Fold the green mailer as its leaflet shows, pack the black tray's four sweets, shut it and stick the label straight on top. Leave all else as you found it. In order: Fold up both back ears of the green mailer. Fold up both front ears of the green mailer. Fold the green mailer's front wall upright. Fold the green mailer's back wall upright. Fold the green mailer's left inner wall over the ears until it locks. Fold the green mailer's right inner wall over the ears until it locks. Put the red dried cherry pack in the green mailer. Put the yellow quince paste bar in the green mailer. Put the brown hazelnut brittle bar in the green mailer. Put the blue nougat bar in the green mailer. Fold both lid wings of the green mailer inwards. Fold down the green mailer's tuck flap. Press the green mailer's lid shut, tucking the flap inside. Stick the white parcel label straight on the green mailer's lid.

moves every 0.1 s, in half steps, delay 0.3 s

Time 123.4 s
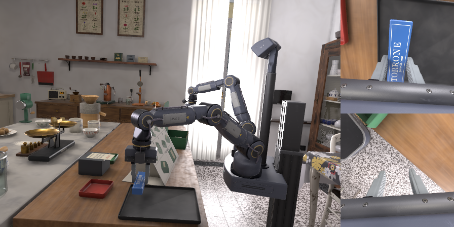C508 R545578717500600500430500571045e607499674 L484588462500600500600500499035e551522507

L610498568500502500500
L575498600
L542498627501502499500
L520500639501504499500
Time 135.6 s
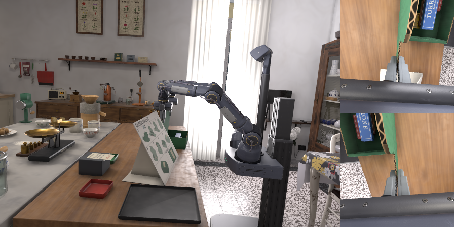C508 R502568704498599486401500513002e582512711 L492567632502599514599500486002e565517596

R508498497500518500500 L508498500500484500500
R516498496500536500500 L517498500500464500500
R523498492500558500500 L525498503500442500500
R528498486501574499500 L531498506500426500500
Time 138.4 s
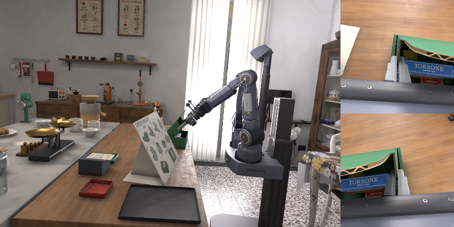C508 R525580689429569510517503598002e629492682 L518580640428569509510497599002e610491598

hold
hold
R504498501
R517486500
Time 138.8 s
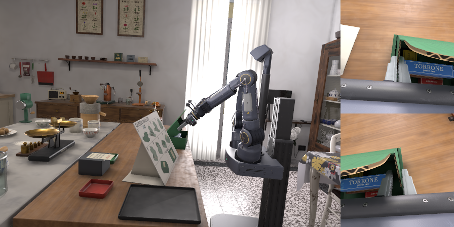C508 R525580689429569510517503598018e630492682 L518580640428569509510497599002e610491598

R533476501497500497500
R537484514484494482500e521484600
R531496528472490466500e496488654
R521492533460486460522e483502644
R513474533455484460500e479508595
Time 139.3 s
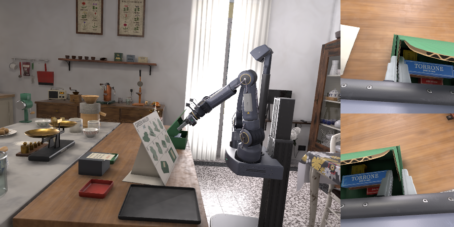C508 R530577690433574506516507598018e634490693 L518580640428569509510497599002e610491598

R503458520450482462500e463510548
R497450514445482462500e441512517
R496450510439486465500
R500456500435500466500
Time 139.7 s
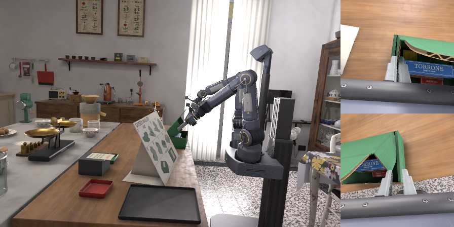C508 R532572697458587473511534593018e629491715 L518580640428569509510497599002e610491598

R504466490434514465500
R507474484434524465500
R506478483432530463500
R506478483432532463500
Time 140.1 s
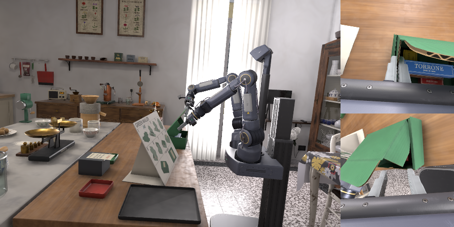C508 R532563697480572434524569568040e615495717 L518580640428569509510497599002e610491597

R504478484436532465500
R503476489435532463500
R499480482445526470500e486506506
R489494463472514486500e486502492
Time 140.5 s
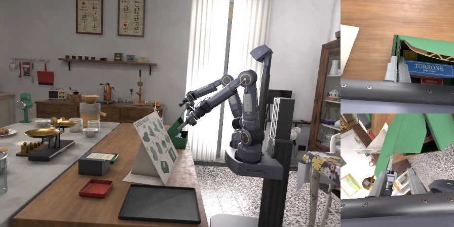C508 R533558694476537410557580518040e610497721 L518580640428569509510497599002e610491597

R486506452e487500484
R487508456500502500500
R494504472500500500460
R499500487
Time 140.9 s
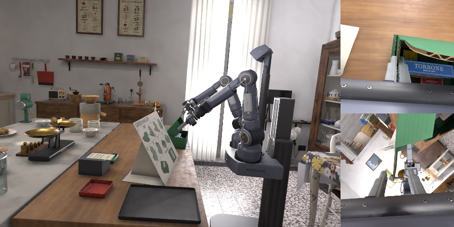C508 R531556687469518407568573491040e607498720 L518580640428569509510497599002e610491598

hold
R501500499
hold
hold
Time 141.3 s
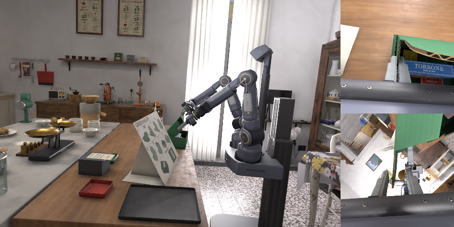C508 R529557684469517407568573491019e607498719 L518580640428569509510497599002e610491598

hold
hold
L501498499501500499516
hold
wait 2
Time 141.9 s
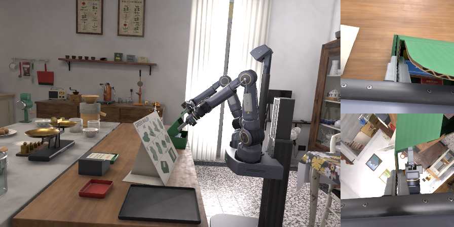C508 R529557684469517407568573491001e606498719 L518580640428569509510497599002e610491598

hold
hold
L510496499
L528484497500498500500
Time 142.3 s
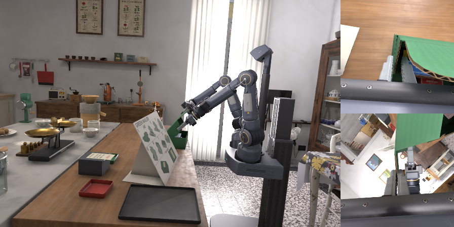C508 R529557684469517407568573491001e606498719 L518580640429569509510497599018e610491597

L540478489500500494500
L533486467499508482500
L525496449500516472500
L518494448499524467540e511514435
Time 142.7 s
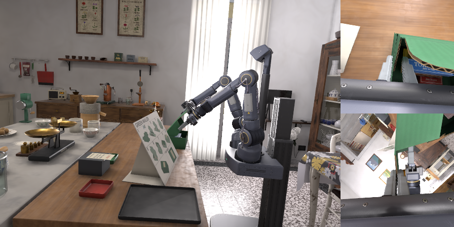C508 R529557684469518407568573491001e606498719 L521577640429570509510497599018e613491592

L507484459492534472540e501510459
L499476470486542477540
L494472475482548479540
R503500503500500506500 L493468470479558476540
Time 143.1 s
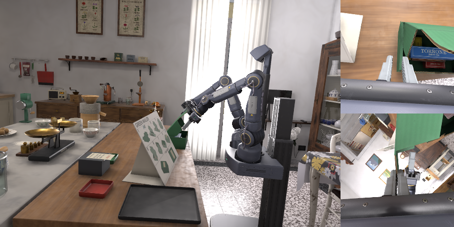C508 R530557684469518407568573491001e606498719 L526576630446583516522495597018e616494579

R508504506503498517500 L490462467476568473531
R516516504507498552500 L490460476470576476500
R524528501511500582500 L493466490470580482500
R524536499511502596500e470518510 L497476511470582490500
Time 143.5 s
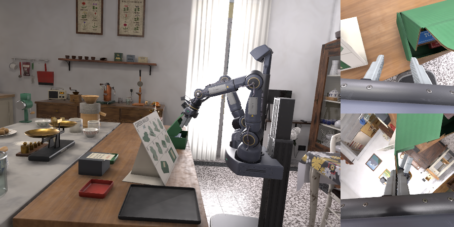C508 R530557684469517407566575491001e606498720 L524569623470593521558501581067e610494581

R520540500511500599500e448528507 L499486527472584497500
R513542499513500600500e434540510 L499490535475584500500
R508542500513502600500e426550514 L499490535477578500500
R503538500511502596500e428556513 L500492523486548500500
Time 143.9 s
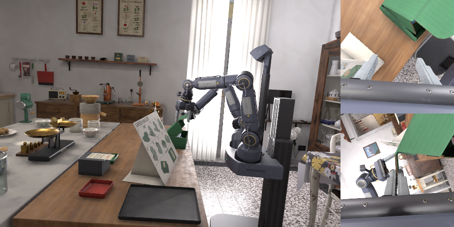C508 R534564684463503407513599498002e600502722 L523563623491599511594505533076e599496587

R496534501513502589500e438556523 L501496516496518501500
R494524500510500572500e458548531 L507500544
R494516500507500555500e475538531 L513502583
R497508500504500533500e489522520 L513502603
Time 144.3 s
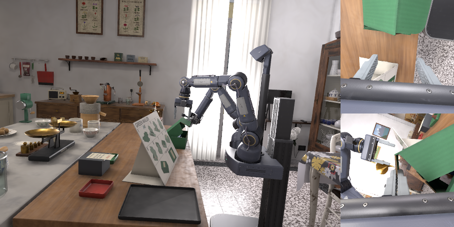C508 R535573684467485407444582507002e586513726 L522561629494600501599506487076e594497591

L513502603
L514504602
L513510598
L511536585
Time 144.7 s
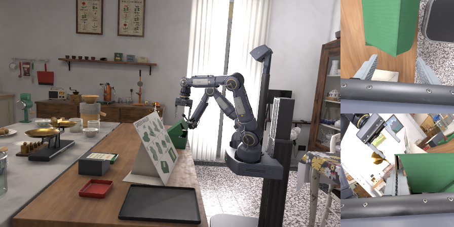C508 R533576684473479406420559510001e583518730 L524561647493600501599507487076e590498601

L509562565
L501564535
L496548510
L496534499
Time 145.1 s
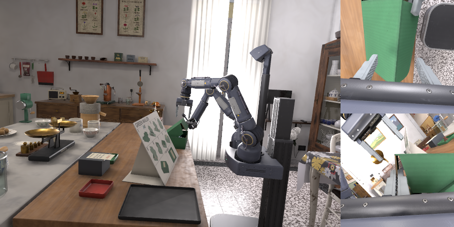C508 R533576684473480406420559510001e583518730 L526567667493600501599507487076e585502613

L497520497
hold
L501502499
hold
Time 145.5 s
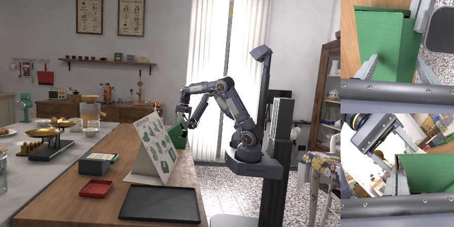C508 R533576684473480406420559510001e583518730 L525577670493600501599507487076e582503614

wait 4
R503496497
hold
hold
R503496497500500503512
hold
hold
hold
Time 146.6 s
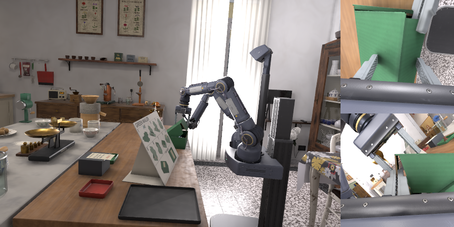C508 R533576684473480406420560510001e583518730 L524578670493600501599507487076e582503614

hold
hold
R504504513e501508516
R508508537e507514538
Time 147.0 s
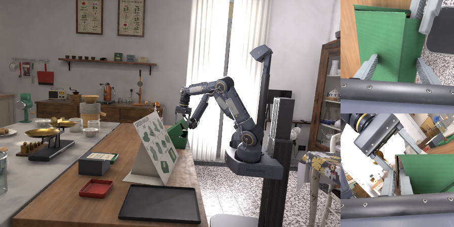C508 R534576684473479406420559510013e583518730 L525578670493600501599507487076e582503614

R508512545506498483500
R504514530514496452500
R501514513521496431486
R503514506524494425500
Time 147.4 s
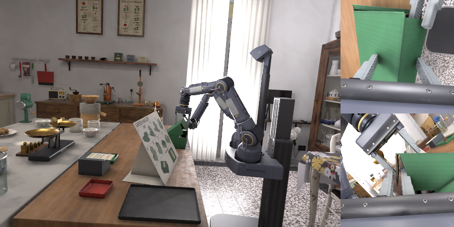C508 R535577689473480406420560510013e585518735 L525578670493600501599507487076e582503614

R503514506524494425500
R504514507523496426500e514476466
R504522499521496434500e499488465
R503536483518496442500e482502467
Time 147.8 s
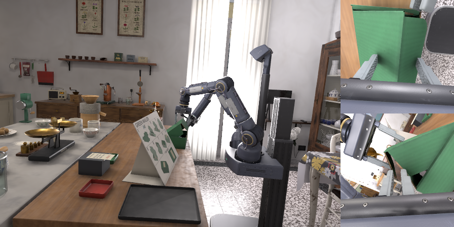C508 R535581692474509404458589519001e592510730 L525578670493600501599507487076e582503614

R501538479511498463500e475510477
R501530487506498483500
R501520496
R501512499
